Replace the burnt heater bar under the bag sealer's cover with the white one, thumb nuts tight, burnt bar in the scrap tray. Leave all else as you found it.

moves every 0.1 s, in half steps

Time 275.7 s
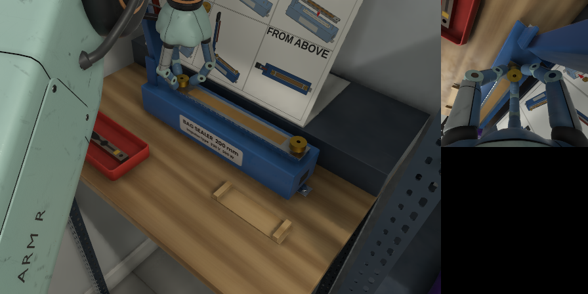C544 R486605407493600506560499580028t500478647i520511647m481511646e474522320

Rt500499500i502501500
Rt500499500i501501500
Rt500498500m499501501
hold
Rt500499500
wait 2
R500500500502472499500
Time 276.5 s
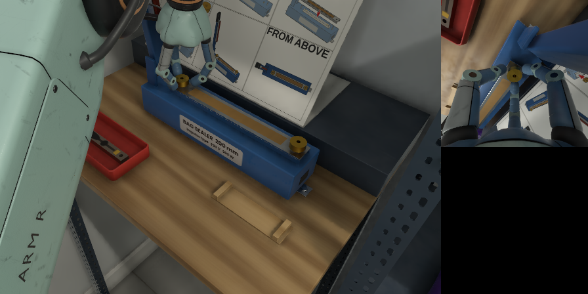C544 R486605407493600506560499580032t500476647i521512647m479512647e474523320

R500500500503442497500
R498502501505420496500
R498502501506402495500
R500500500507394496500
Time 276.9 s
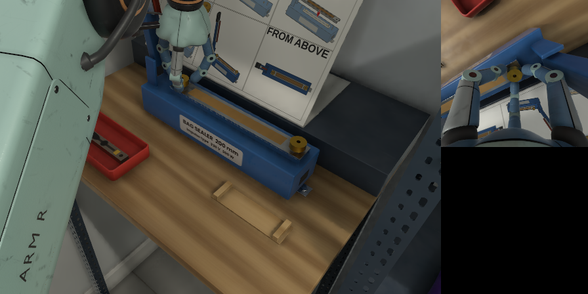C544 R486605407493600506507495600031t500476647i520512647m480512647e475523320

R499500498506392495500
R500500500508394493500
R500500500508392493500
R500500500506392495500
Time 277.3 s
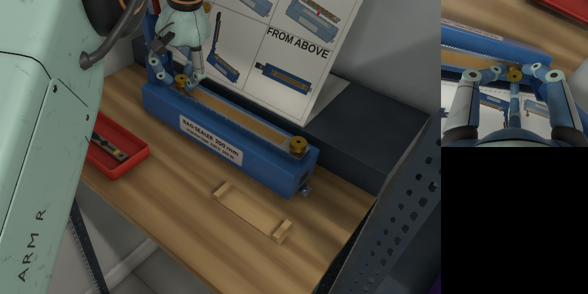C544 R486605407493600506432491573032t500476647i521512647m480512647e474522320

R500500500506392495500
R500500500506392495500m499500500
R500500500507394496500
R500500500509392495500
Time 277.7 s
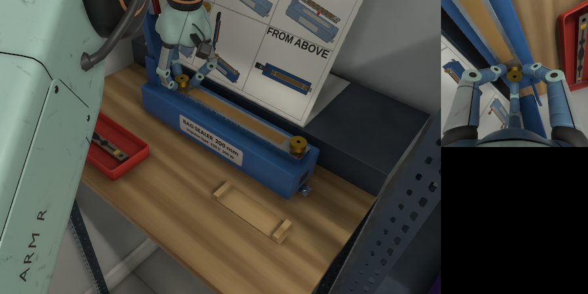C544 R486605407493600505400493501031t500476647i521512647m480511647e475523320

R498500501508392493500
R497500500508392493500
R500500500506394495500
R502500499506410495500
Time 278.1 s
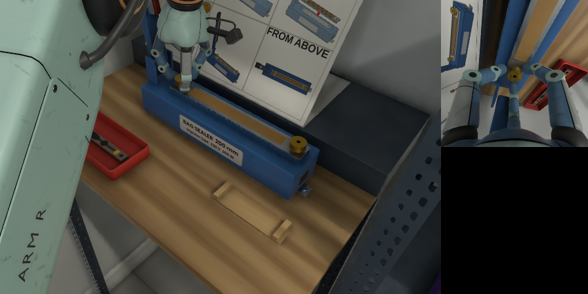C544 R486605407493600506430499429032t500476647i521512647m479511647e475523320

R499502498505430496500t500505500i495497500m505499500
R500500500503460497500
Rt500505500m505497500
Rt500501500m505497500
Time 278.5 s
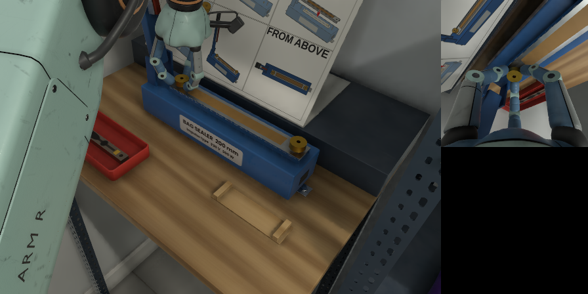C544 R486605407494600506458503409025t500480647i517510647m482511647e474522320

Rt500505498i493496497m507496497
R500500500t500514493i483490490m517490490
Rt500520489i475485483m524486483
Rt500516492i480488488m519489488
R500498500498504501500m519489488
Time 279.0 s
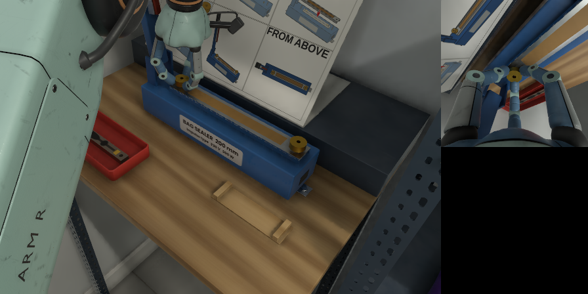C544 R486605407494600506457503410021t500481646i516509646m484509646e474522320

R500498500498528501500m520489488
R500498500497556503500t500516492i480488488m520488487
R500498500495584504500i479488487m520487487
R500498500494604505500t500517492i478488487
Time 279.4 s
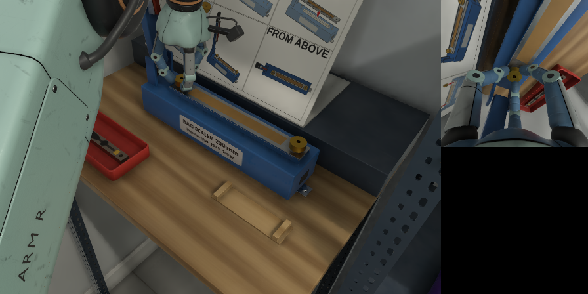C544 R485605407494600506426499433021t500481646i516509646m485510646e474523320

R500498500492612507500t500518491i476487485m522486485
R500498500492616507500t500520490i474486483m524484483
R500498500492616507500t500521489i473486482m525483482
R500498500492610507500i472486482
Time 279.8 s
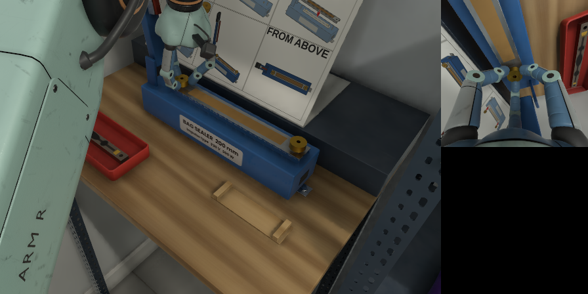C544 R486605407494600506401493512021t500482646i517508646m485510646e474522320

R500498500494584505500
R500498500497554503500
R499498498497540503500
R499498498497538503500i470488480m523481482
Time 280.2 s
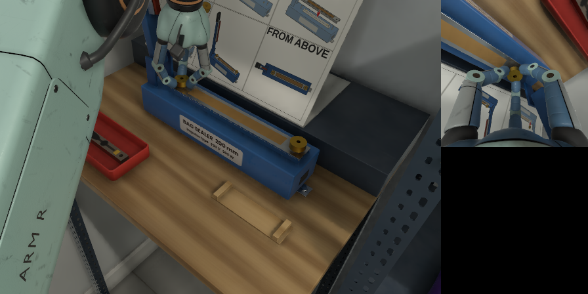C544 R486605407494600506418492557021t500482646i518508647m486511646e474523320

R499498498497536503500
R499498498497536503500
R499498498498538504500m522480482
R499498498500538503500
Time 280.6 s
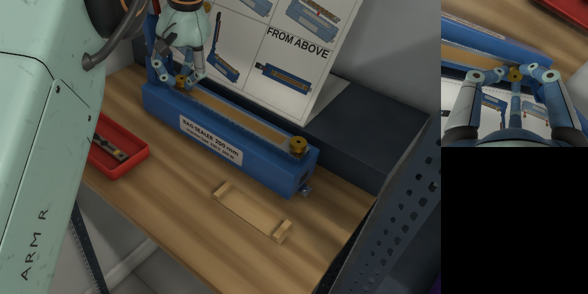C544 R486606407493600505437492577021t500482646i518507647m487512646e475523320

R499498498498538501500i469489480m521479482
R499498498497536503500
R499498498497538503500
R499498498497538503500
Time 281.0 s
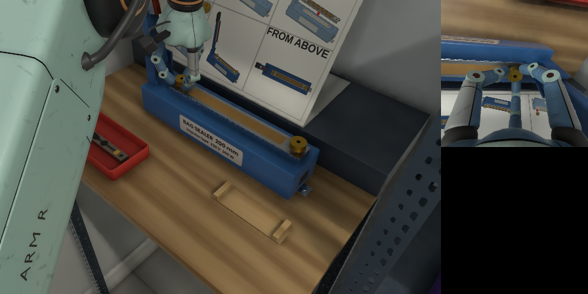C544 R486606407494600505461493592021t500482646i518507647m487512646e474523320

R499498498500538503500i468491480m520478483
R499498498500538503500
R497498500497538503500t501520489i467492480m519476483
R497498500497538503500
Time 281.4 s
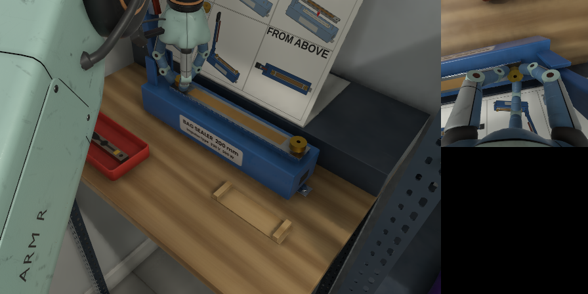C544 R486606407494600505488494599021t500482646i518506646m487513646e474523320

R500498500498538501500
R503498500498536501500t501520489i469496481m519473481
R503498500500522503500
Rt501520489i468499481m518470481
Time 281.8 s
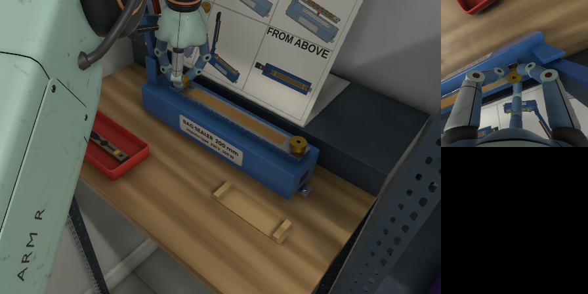C544 R485606407494600506510495599020t500482646i516503646m487515646e474523320

R504498499500504500500
Rt501521489i467501481m517468481
hold
Rt501516492i474498486m515475486
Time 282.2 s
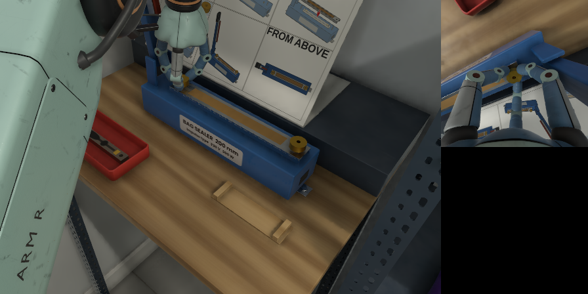C544 R485606407494600506511495599020t500482646i516504646m487515646e474523320

Rt500505498i491499497m506493497
Rt500499500i501500500m499501500
Rt500497500i502502500m497501500
R503498500t500496500i503503499m495501500
Ri501503499
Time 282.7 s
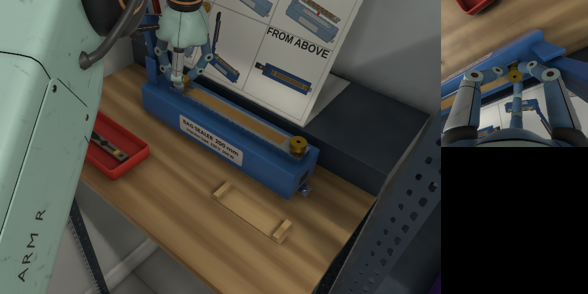C544 R486605407494600506512495599027t500478646i521504646m485516646e474522320

Rt500499500
hold
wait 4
R500496500
R500482500
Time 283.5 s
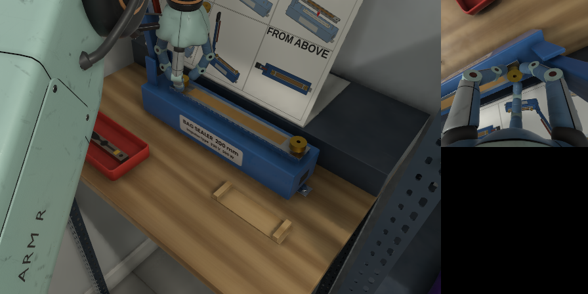C544 R486605407494600506512495599030t500477646i521506646m483517646e474522320

R506470495
R529472478500498500500t500499500i501503500m498498500
R554482459500494500500i501504501m497497501
R569492446499484498500t500498501i501505501m496497501
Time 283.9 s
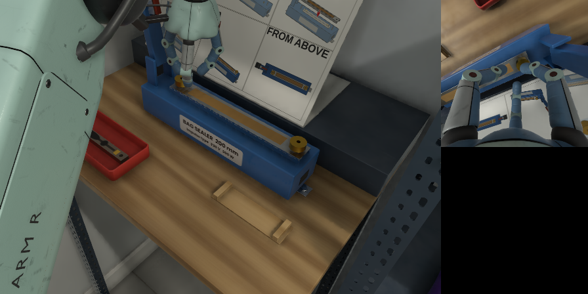C544 R492600403494600506510495599031t500477646i521508646m482516646e477517316

R574498442499472498500m497497501
R570500443497464497500
R570500443497462497500i500501500m499499500
R573500440499458496500i500501500
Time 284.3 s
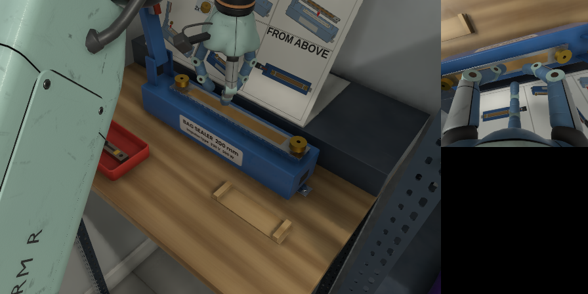C544 R507599390494600504485495599033t500475647i522511646m479513647e482511309

R576500438498456494500
R576500438498454494500
R576500438498454494500
R573500440498456494500
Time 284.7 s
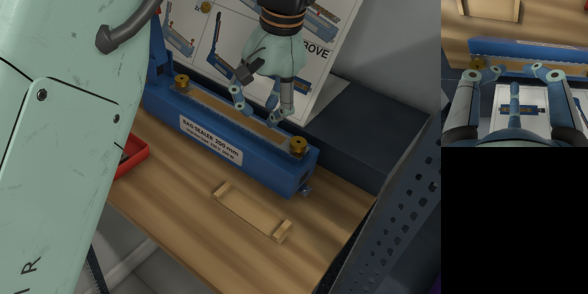C544 R524600375497600502452497588033t500475647i522512647m479513647e487507302

R567500446497460497500
R550500457497470497500
R533500471497480497500
R515500487
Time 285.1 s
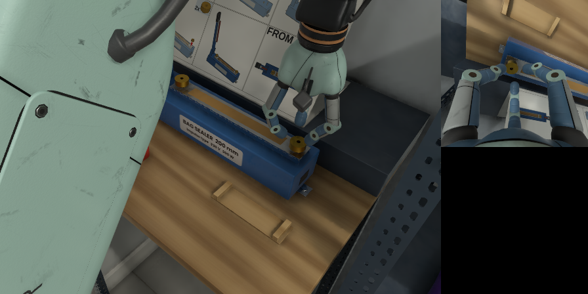C544 R535599366499600500433500574033t500475647i522512647m479513647e490505298

hold
R500500500500500500500
R500500500
hold
R500502500i499500500m500499500
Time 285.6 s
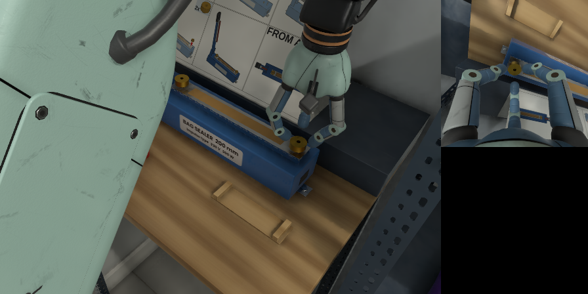C544 R536599365500600500433500574033t500475647i522512647m479513647e491505298

R500512500
R500522500
R498526501
R498522501t500506500i496498500m505498500
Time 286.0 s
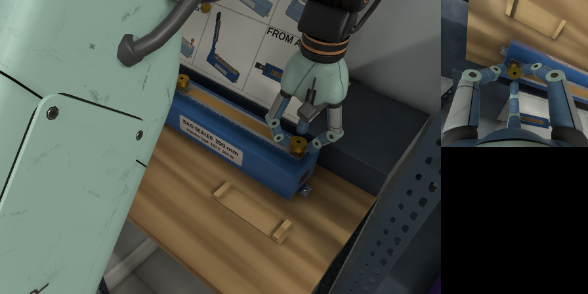C544 R535603365500600500433500574033t500475647i521512646m479512647e491506299

R500512500
R502504499502500499500t500506500i496497500m505498500
Rt500501500i496497500m505497500
R500500500t500505498i495497498m505497498
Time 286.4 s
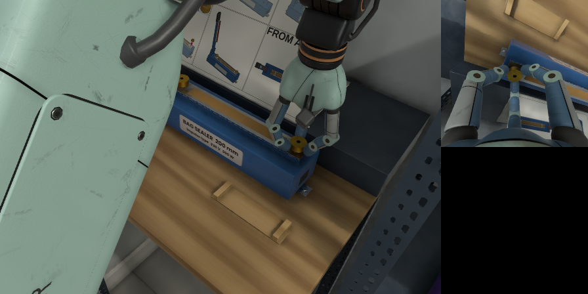C544 R536605365500600500433500574024t500480647i518511647m483511647e491506299

Rt500513494i485491492m515491492
Rt500521489i476486484m524486484
Rt500523487i473484481m527484481
R500500500500504500500
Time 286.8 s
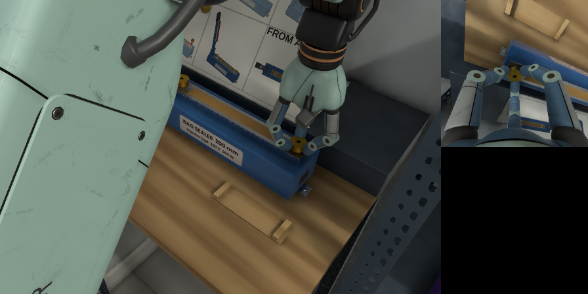C544 R536605365500600500433500574021t500482646i516509646m485510646e491506299

R500498500500526500500t500522488i474485482
R500498500500554500500m525484482
R498498501500576500500
R498498501500592500500
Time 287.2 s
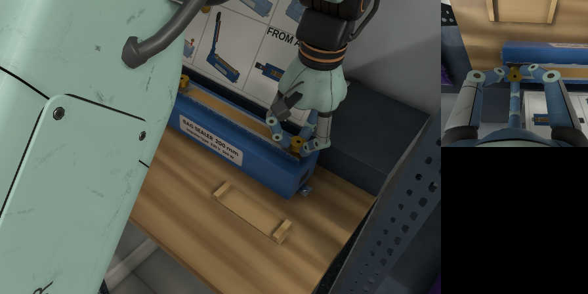C544 R536605365500600500472500596021t500482646i517509646m485510646e491506299

R500498500499598498500
R500498500499598498500
R498498501500598500500
R500498503502598499500
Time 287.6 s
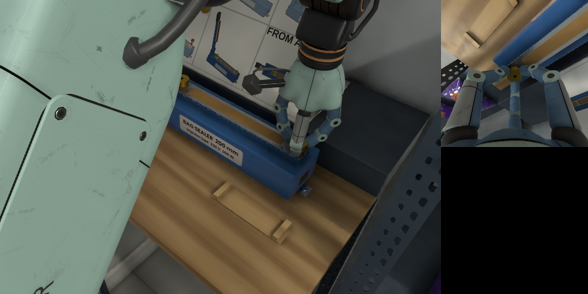C544 R535605365500600500543500590021t500482646i517509646m485510646e491506300

R501498502502598499500i473487482m525483482
R501498502502600499500
R501498502500600500500
R501498502500600500500
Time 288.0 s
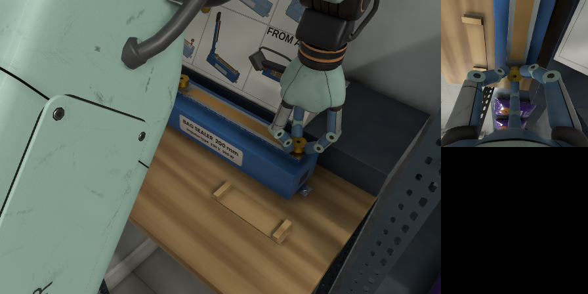C544 R535605365500600500593500537020t500482646i516509646m485510646e491506299

R501498502499598498500
R501498502500594497500
R501498502502574499500
R501498502502552499500
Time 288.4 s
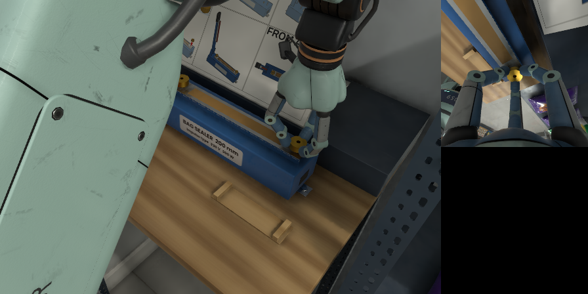C544 R535605365500600500597500477021t500482646i517509646m485510646e491506299

R501498502500540500500
R501498502500538500500m524482482
R501498502500536500500
R501498502500536500500
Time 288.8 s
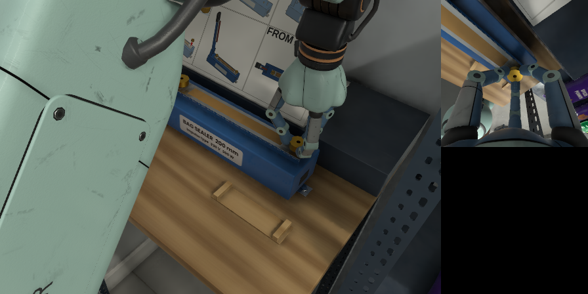C544 R535605365499600500587500451021t500482646i517508646m485511646e491506299

R501498502500538500500i472489482m523480482
R501498502500538497500
R501498502500538497500
R501498502500538500500
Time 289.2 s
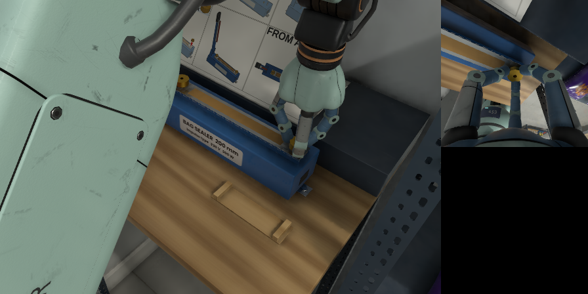C544 R535605365500600500570500429021t500482646i518508646m486511646e491506299

R503498500500538500500i471490482m522479482
R503498500500538500500
R503498500500538500500
R503498500500538500500i469492482m521477482
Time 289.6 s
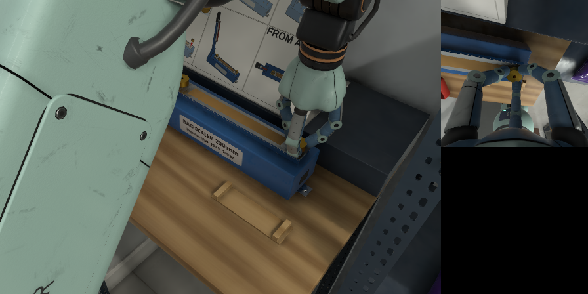C544 R536605366499600500548500412021t500482646i517506645m486513646e492506299

R500498500499538498500
R499498498499538498500i471496483m521474481
R499498498500538500500i470497483m520472481
R499498498502536499500m519471481
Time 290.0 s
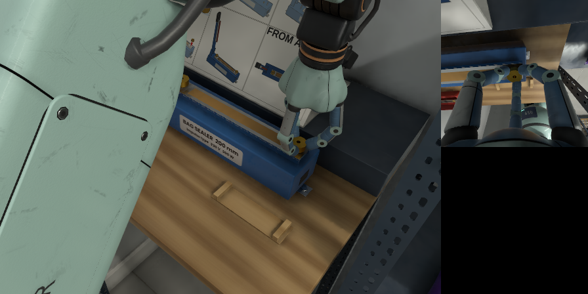C544 R535605366499600500522500403020t500482646i517506645m485512646e492506300

R500498500502522499500
R500500500500508500500
Rt501521489i469497483
hold
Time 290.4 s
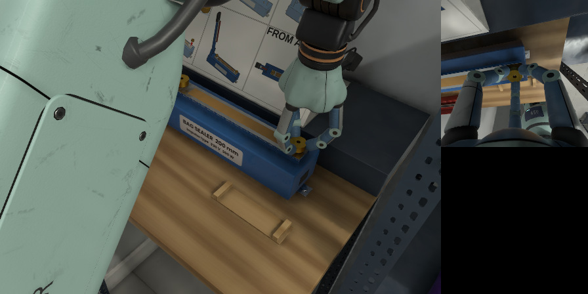C544 R535605366500600500517500401020t500482646i517507645m485511646e491506299

Rt501516492i476494487m519482486
Rt500506498i492499497m506493497
Rt500499500i501500500m499501500
Rt500497500i503501500m497501500
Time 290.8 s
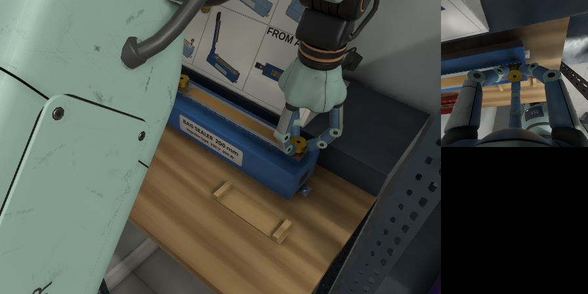C544 R535605365500600500517500401024t500480647i519507646m484513647e491506299

Rt500495500i504502500m495502500
R500500500500502500500t500482499i514510500m484507499
Rt500471500i524516501m474512500
Rt500465500i530520501m468516500
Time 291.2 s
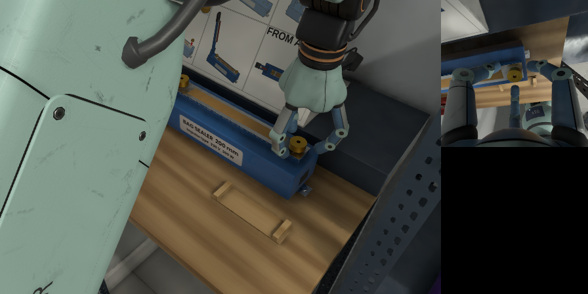C544 R535605365500600500516500401064t500458647i534518647m466520647e491506299

Rt500464500i533521500m466518500
Rt500466500i532520500m468518500
hold
Rt500487499i511507499
